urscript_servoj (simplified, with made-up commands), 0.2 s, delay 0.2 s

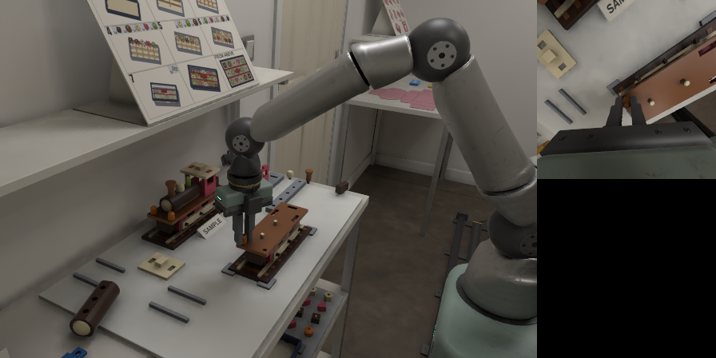R joints -20 30 -2 96 1 54 47, 546 169 92, 0 0 -100, -50 -87 0, 14. Torso joints 454. Base. Camera 165 837 591, 40 -81 -43, -89 -46 4
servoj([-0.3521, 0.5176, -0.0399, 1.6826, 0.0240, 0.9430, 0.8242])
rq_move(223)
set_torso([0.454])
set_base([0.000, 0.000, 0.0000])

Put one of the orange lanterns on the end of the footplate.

servoj([-0.3519, 0.5216, -0.0398, 1.6838, 0.0243, 0.9375, 0.8238])
rq_move(234)
